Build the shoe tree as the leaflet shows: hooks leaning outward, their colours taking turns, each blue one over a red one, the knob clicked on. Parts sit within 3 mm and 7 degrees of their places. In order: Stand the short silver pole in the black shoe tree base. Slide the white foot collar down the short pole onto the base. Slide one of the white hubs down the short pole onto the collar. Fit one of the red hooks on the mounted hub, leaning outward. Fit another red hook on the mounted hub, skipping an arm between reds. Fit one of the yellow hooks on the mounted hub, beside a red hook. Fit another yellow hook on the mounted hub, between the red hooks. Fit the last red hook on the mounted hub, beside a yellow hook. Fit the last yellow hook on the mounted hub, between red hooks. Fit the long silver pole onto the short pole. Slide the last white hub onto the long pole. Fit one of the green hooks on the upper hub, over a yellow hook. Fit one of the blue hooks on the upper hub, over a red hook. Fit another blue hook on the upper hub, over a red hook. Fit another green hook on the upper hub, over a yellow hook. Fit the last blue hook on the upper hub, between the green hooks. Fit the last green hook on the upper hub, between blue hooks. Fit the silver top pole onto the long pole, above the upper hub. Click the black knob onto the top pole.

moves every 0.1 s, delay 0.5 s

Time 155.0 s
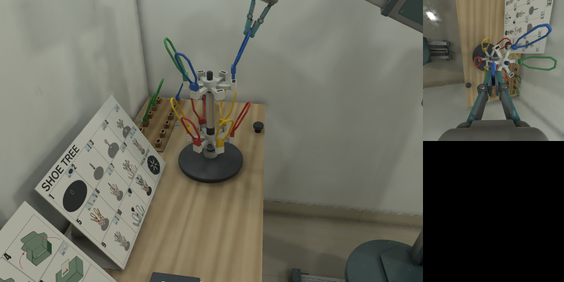C535 R526570475463591480407464510005e569527478

R501506499
R501508500
R500510500
R500510500
R500510500
R500510500
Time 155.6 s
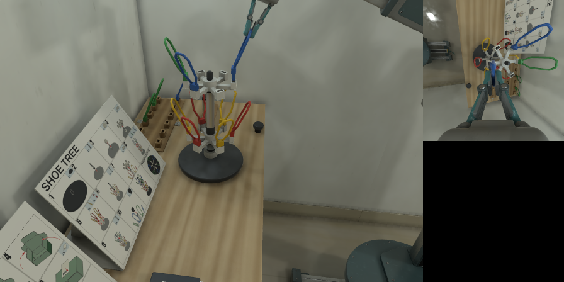C535 R527571475463591479407465511005e569528478

R500509500
R500507500
hold
R501502500
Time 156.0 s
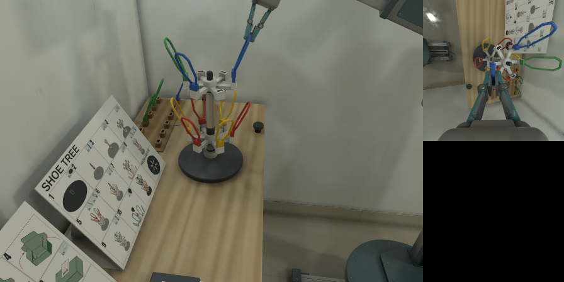C535 R527574475463591479407465511005e570531478

hold
hold
hold
R500500500500500500518
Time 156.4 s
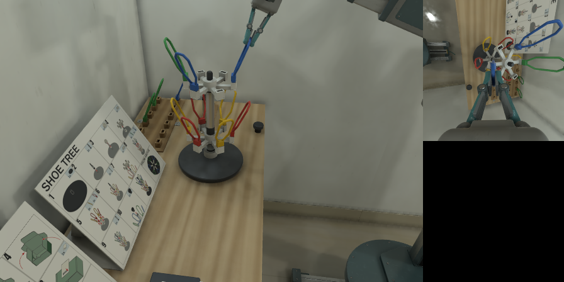C535 R527577475463591479407465511005e570533478

hold
hold
hold
hold
hold
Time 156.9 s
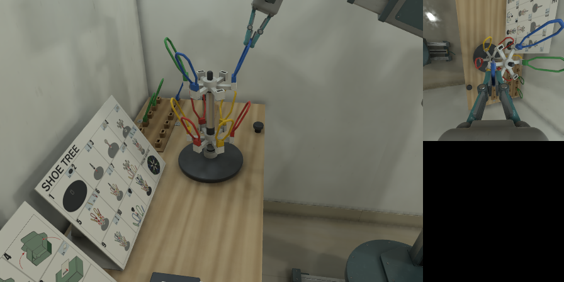C535 R527577475463591479407465511005e570533478

hold
R501498501
R502495501
R504490503
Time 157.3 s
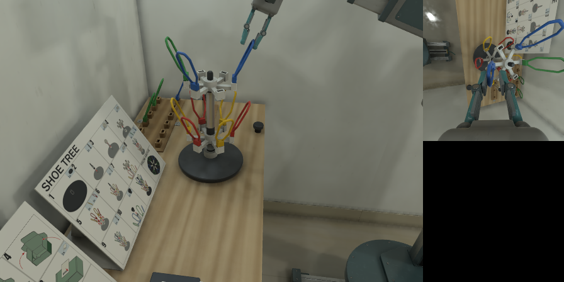C535 R527577475463591479407465511024e570533478

R506486503
R507482504
R507482505
R503485510
R497491517
R488498530
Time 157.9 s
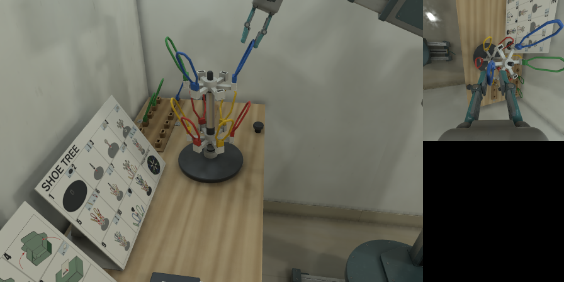C535 R528574476463591479407465511024e571531479

R479506543
R471513554
R465518560
R462522563501501500500
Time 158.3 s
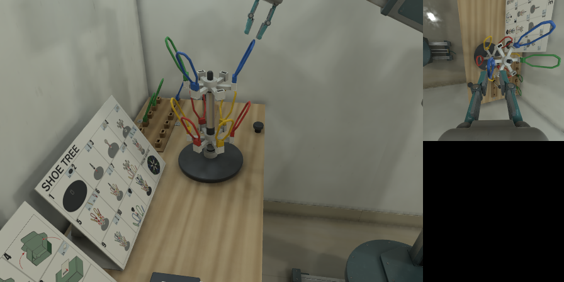C535 R529570478463591479407464511024e572526481

R460525563503502500500
R459529561504502500500
R457533559505503501500
R456538554505503501500
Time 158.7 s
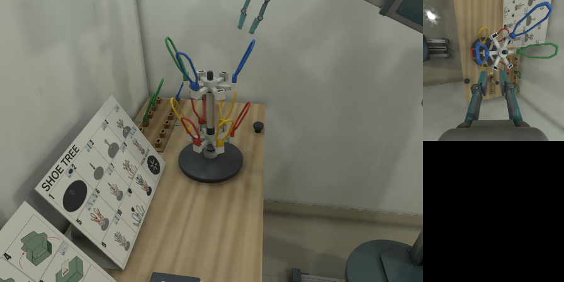C535 R521572494463590479407465511024e563528495

R456541549505503501500
R455546545506503500500
R454549542506503500500
R453551540507503501500
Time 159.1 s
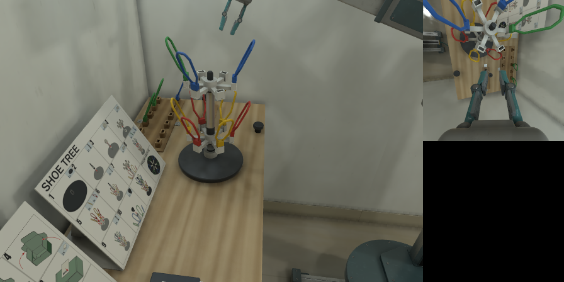C535 R510580512463591482407464511024e550535512

R453551539507503501500
R453552539507503501500
R453551539506503501500
R453550540506503501500
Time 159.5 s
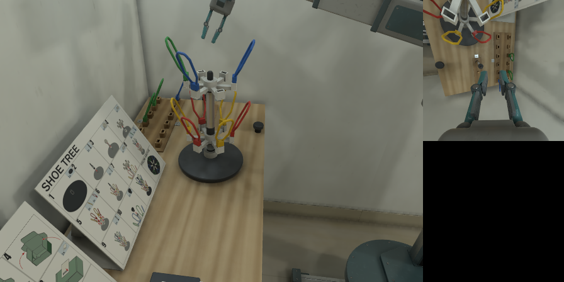C535 R493596530462592489408463512024e536547524

R454549541505503501500
R455549542505503501500
R455547542505503501500
R459545538
